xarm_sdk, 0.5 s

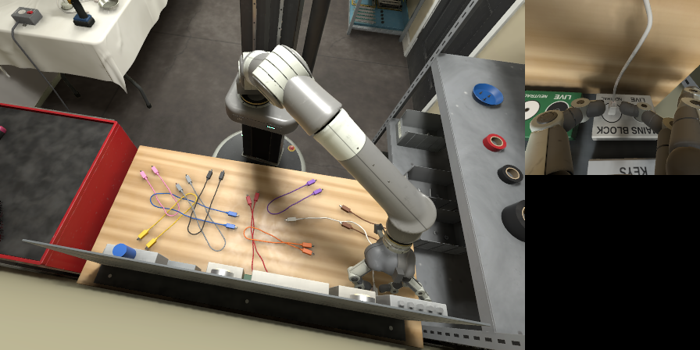R 616 517 909, 48 13 -87, -19 98 4, 21, tips 0 -23 157, 30 118 163, 0 21 160, -30 125 157. Base. Camera 760 216 1666, -45 -11 -89, -30 95 3
arm.set_servo_cartesian([616.5, 516.5, 908.7, 177.3, 29.7, -170.4])
arm.set_gripper_position(115)
arm.move_thumb(0.0, -23.0, 157.4)
arm.move_index(30.3, 117.8, 162.9)
arm.move_middle(0.0, 21.0, 160.3)
arm.move_ring(-30.3, 124.7, 156.5)
base.move(0.0, 0.0, 0.0)

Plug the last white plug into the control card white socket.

arm.set_servo_cartesian([571.3, 485.8, 924.8, 177.8, 28.7, -178.9])
arm.move_thumb(0.0, -23.4, 156.9)
arm.move_index(30.3, 124.6, 157.3)
arm.move_middle(0.0, 21.4, 159.9)
arm.move_ring(-30.3, 125.1, 156.1)
